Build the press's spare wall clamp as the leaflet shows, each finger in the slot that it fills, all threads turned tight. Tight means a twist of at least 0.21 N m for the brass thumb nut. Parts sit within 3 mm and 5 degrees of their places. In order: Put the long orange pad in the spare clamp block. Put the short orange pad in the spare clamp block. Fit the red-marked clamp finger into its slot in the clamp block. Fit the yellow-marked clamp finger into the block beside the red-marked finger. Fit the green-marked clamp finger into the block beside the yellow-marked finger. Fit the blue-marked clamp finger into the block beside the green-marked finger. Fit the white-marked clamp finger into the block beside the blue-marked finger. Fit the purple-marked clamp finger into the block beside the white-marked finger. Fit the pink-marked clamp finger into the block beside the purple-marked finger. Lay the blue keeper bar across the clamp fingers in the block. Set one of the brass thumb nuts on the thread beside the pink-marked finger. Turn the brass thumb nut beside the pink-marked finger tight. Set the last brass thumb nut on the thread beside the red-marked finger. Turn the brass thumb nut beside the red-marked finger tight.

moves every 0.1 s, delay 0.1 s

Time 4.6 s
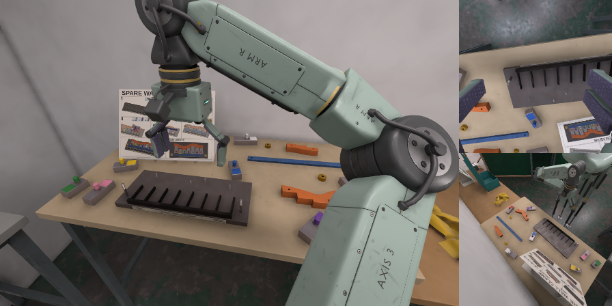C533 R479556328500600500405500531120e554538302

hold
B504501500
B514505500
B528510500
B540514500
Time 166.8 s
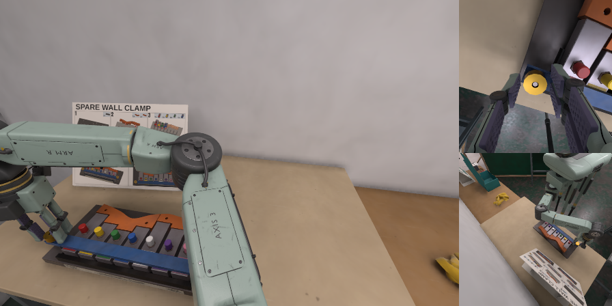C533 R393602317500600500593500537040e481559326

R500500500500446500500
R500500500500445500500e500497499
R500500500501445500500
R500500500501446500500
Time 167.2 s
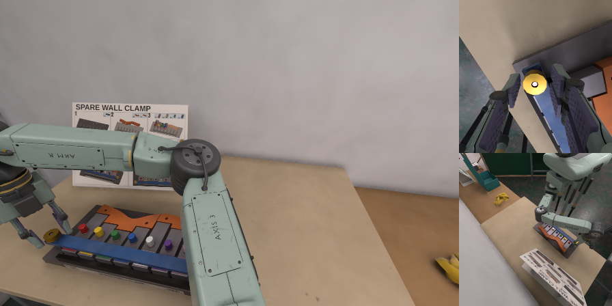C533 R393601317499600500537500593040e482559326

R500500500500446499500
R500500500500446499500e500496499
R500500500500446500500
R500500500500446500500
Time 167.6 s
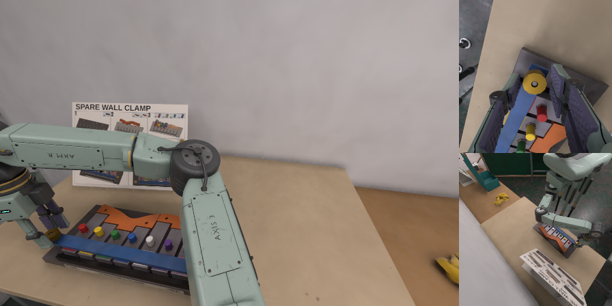C533 R393601317500600501459499591039e481560326

R500501500500445500500e499504501
R500500500501446500500e501492498
R500499500501446500500
R500500500500445500500
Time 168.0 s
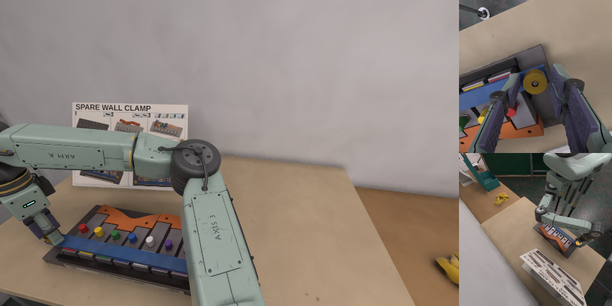C533 R393601317499600501405499532039e481560326

R500501500500447499500e498504501
R500500500501446499500e500493498
R500499500501446500500
R500500500500446500500
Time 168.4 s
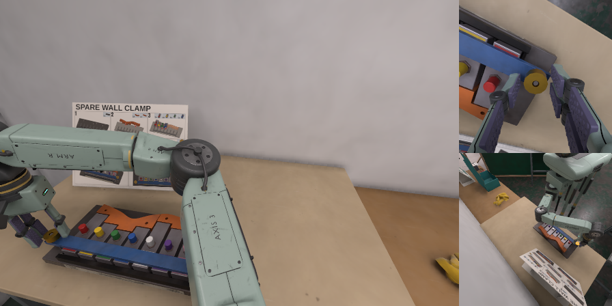C533 R393601317500600501411500454039e481560326

R500501500500445499460
R500500500500446499500
R500500500500450500500
R500500500500468500500
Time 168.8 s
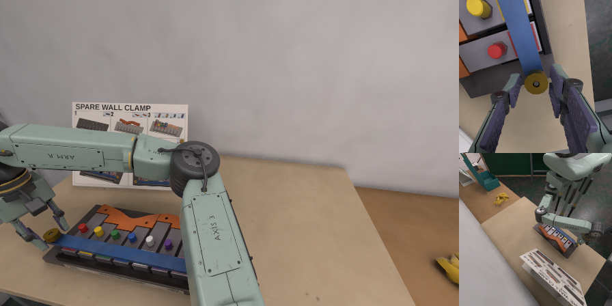C533 R393601317499600500481500402028e480563327

hold
R499501501500498500500
hold
hold
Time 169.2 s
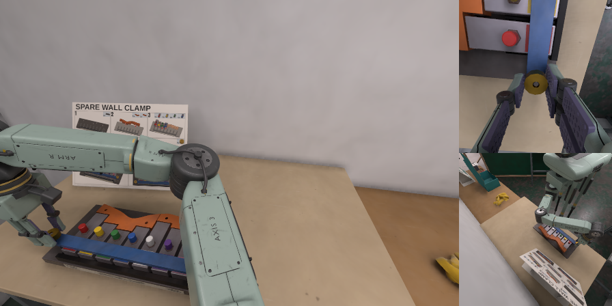C533 R393601317500600500491500400027e480564327

hold
R499501500500523500500
R499501500500546500500
R499501501500556501500
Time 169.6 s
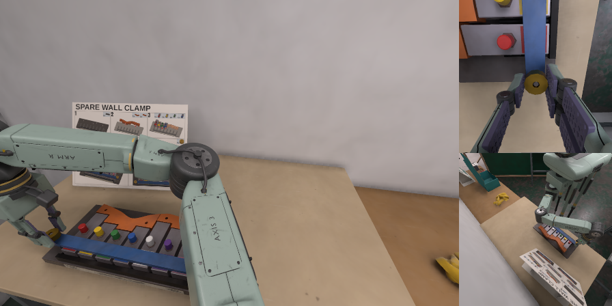C533 R393601317500600500461500408027e480562326

R499501501500556501500
R499501501500556500500
R499501501500555501500
R499501501500556501500
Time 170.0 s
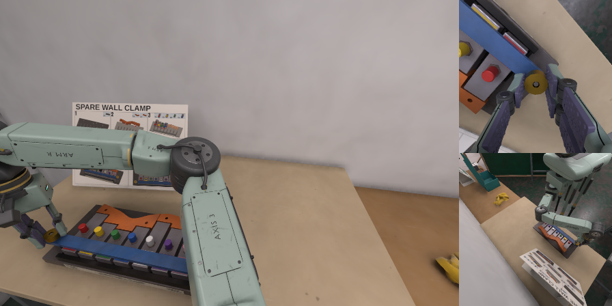C533 R393601317500600500403500475027e481558326

R499501501500555501500
R499501502500556501500
R499501502500556501500
R499501502500556501500
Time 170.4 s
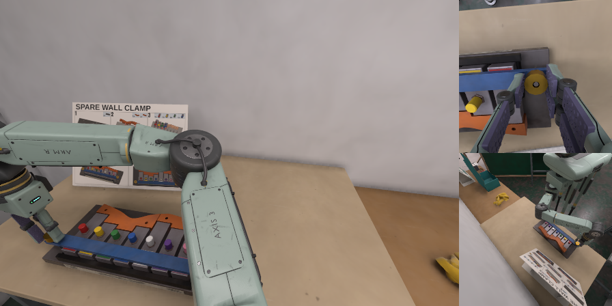C533 R393601317500600500410500544027e482554324

R500500502500556500500
R500500502500555500500
R500501502501555500500e502499500
R500501502501556500500
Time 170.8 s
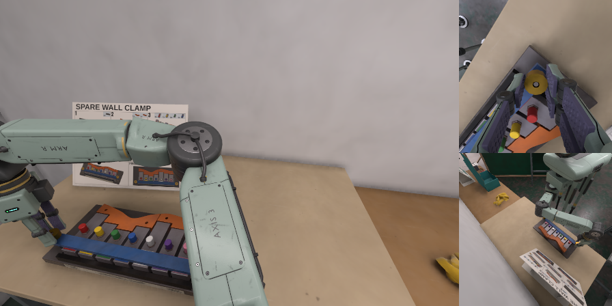C533 R393601317500600500471500596027e483550323

R500500502500556500500e501497499
R500501502500555501500e501502501
R501501502500555500500
R501500501500556500500e501501501
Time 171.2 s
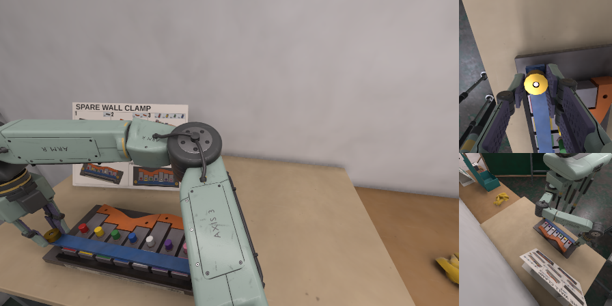C533 R393601317500600500558500581027e483550323

R501500501500556500500e500504502
R501500501500556500500
R501500501500555500500e500501500
R501500501500555500500e501502501
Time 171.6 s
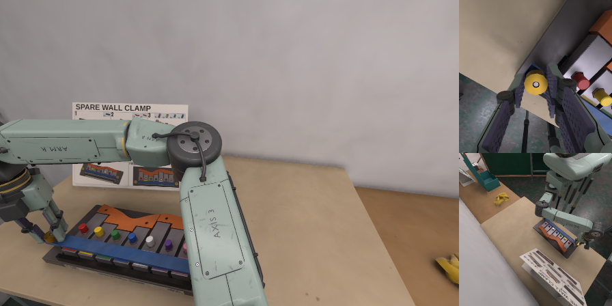C533 R393601317500600501597500523027e483550323

R501500501500555501500e501499500
R501500500500555501500e501502501
R501501500500555500500
R500501500499555500500
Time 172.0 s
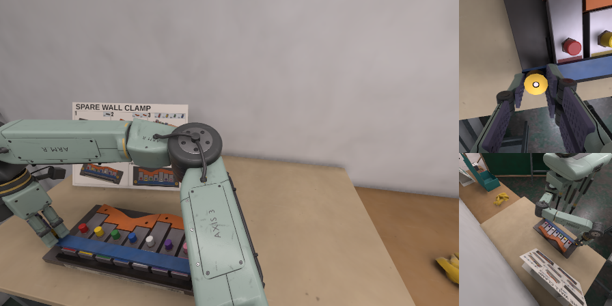C533 R393601317500600501583501444027e483550323

R500500500499547501512
R500500500500509500500
R500500500500468500500e499511505
R500500500500449500500
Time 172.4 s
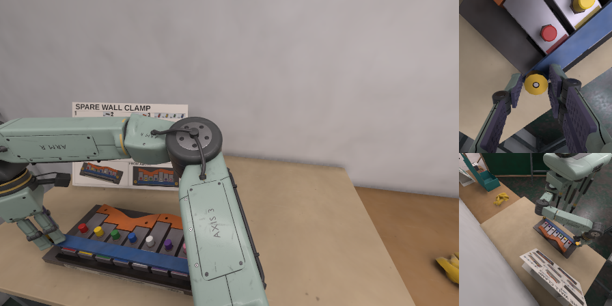C533 R393601317499600500573501432039e483549323

R500501500501446500500
R500500500501446500500
R500500500500446499500
R500500500500446499500
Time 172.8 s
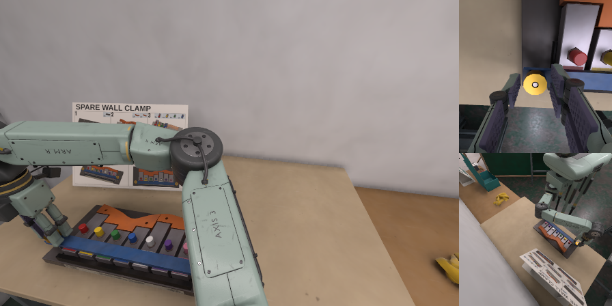C533 R393602317499600500600500507039e482555325

R500500500500446500500
R500500500500447500500
R500501500501446500500e497513503
R500500500501446500500
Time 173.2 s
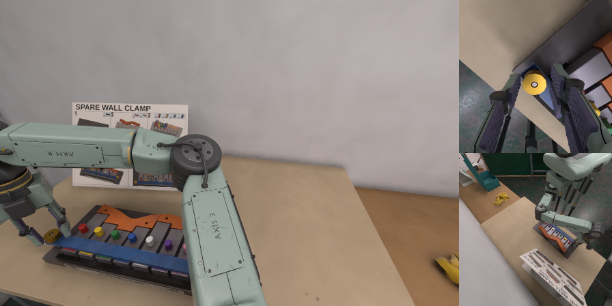C533 R393602317499600500564500577039e482559326

R500500500500446499500
R500500500500445499500e500496499
R500501500500445500500
R500500500500447500500
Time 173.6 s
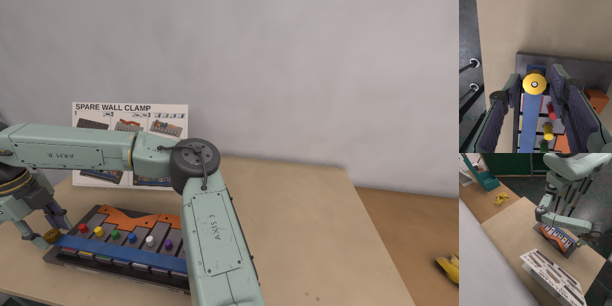C533 R393602317500600500487500599039e481560326

R500500500500447500500e500504501
R499500500501445500500e502495499
R500500500501445500500
R500500500500446500500
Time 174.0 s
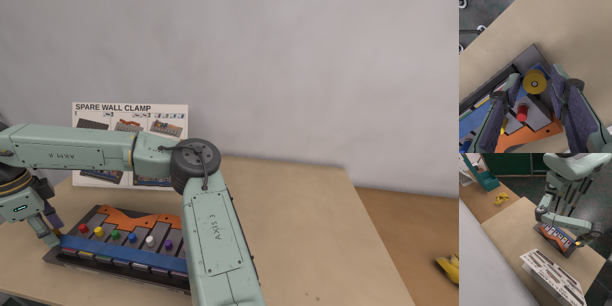C533 R393602317499600501419499559039e481560326

R500500500500447499500e500498499
R500500500501446499500e501492498
R500499500501445500500
R500500500500447500500
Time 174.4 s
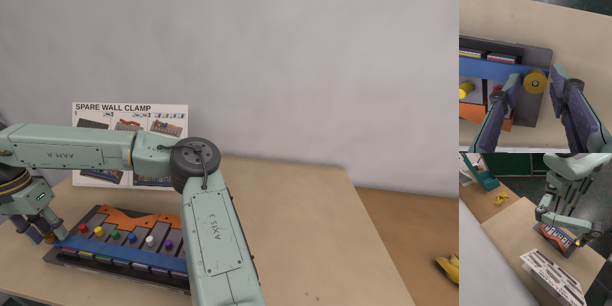C533 R393602317499600501402500483039e481560326

R500501500500445499500e500501500
R500500500500446499500e501493498
R500499500500445500460
R500500500500446500500
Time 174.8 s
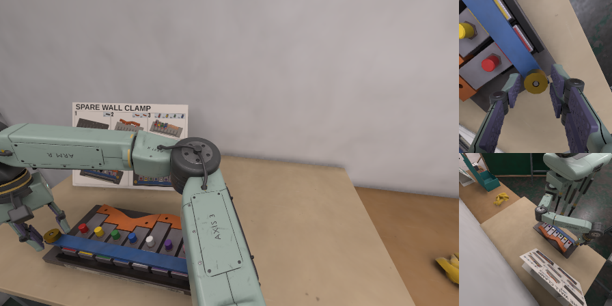C533 R393601317499600500445500417039e481560326

R500501500500449500500
R500500500501469500500
R500500501501488500500
R500500501
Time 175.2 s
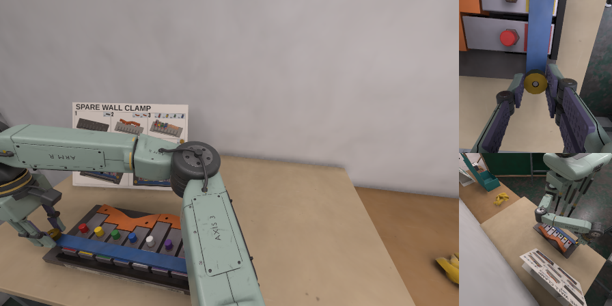C533 R393602317499600500491500400027e481562327

hold
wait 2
R500500501500523500500
R500500501500546500500
R500500501500554500500
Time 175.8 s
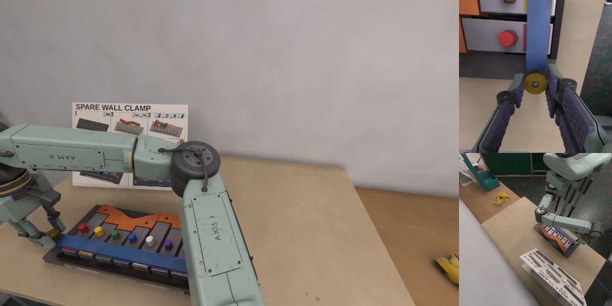C533 R393602317499600500470500405027e481561326

R500500501500556500500
R500500501500555500500
R500500501500556501500
R500500501500554501500
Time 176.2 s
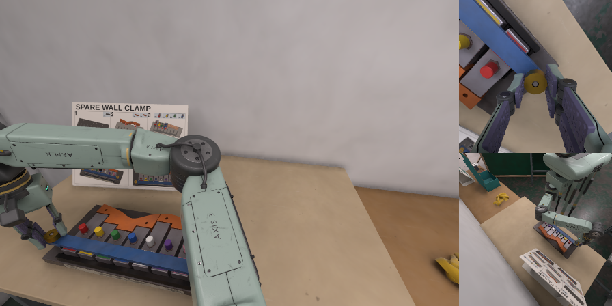C533 R393602317500600501406500466027e482556325

R500500501500556501500
R500500501500555501500
R500500501500554501500
R500500501500553501500
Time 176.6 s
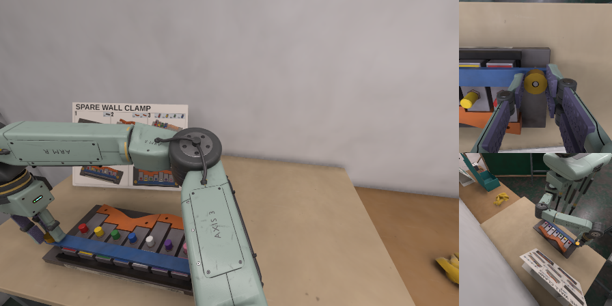C533 R393602317500600501407500537027e483552324

R500500501500555501500e502496499
R500500501500555501500e501500500
R500500501500555501500
R500500501500554501500e500501501
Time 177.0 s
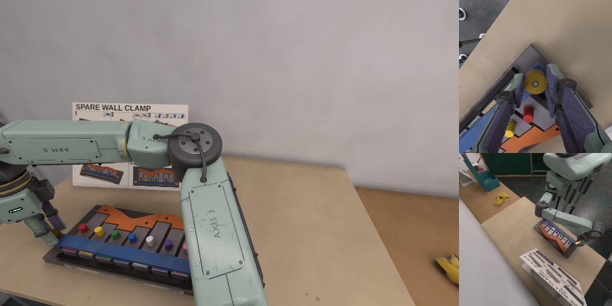C533 R393601317500600500473500596027e483549323

R500500501500554500500
R500500501500555500500e500500500
R499500501500555500500e499504501
R500500501500555501500
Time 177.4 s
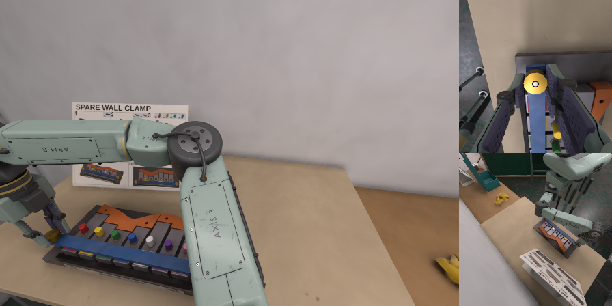C533 R393602317500600500551500586027e483551323

R500500501500554501500e501499500
R500500501500555500500e500503501
R500500501500554500500
R500500501500555501500e500502501
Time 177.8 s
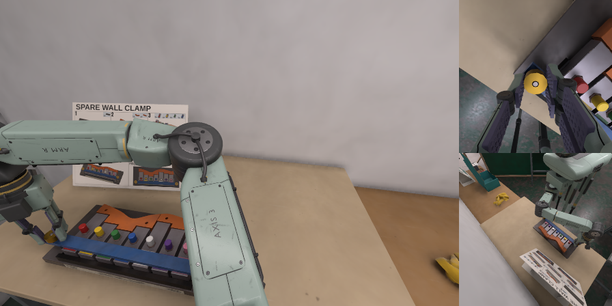C533 R393602317500600500598500522027e483550323

R500500501500554501500e500504502
R500500502500555501500
R500500501500555501500e500500500
R500500501500554500500e500502501
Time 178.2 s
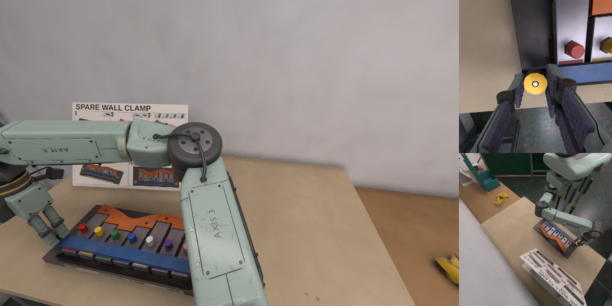C533 R393602317500600500588501452027e483550323

R500500501500547500513
R500500501500508500500
R500500501500468500500
R500500500500450500500
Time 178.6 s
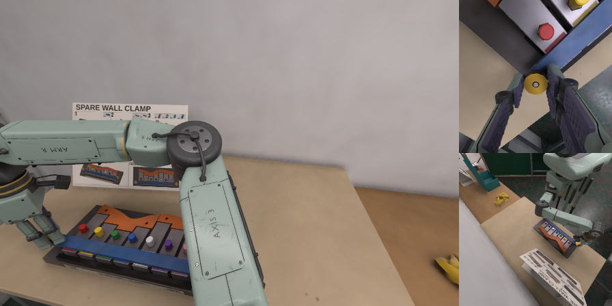C533 R393602317500600500573501431039e483551323

R500500500500445500500
R500500500500445500500
R500500500500446500500e497514504
R500500500501446500500
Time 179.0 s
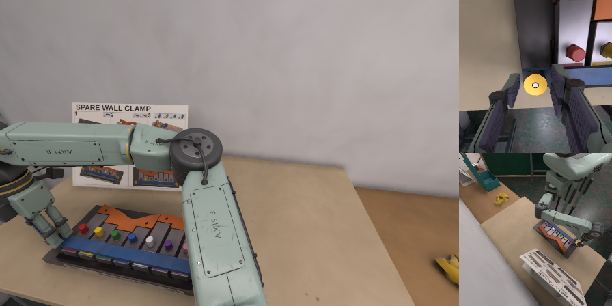C533 R393602317499600500600501507040e482556325

R500501500501446500500
R500500499501445499500
R500500500500446499500
R500500500500446500500
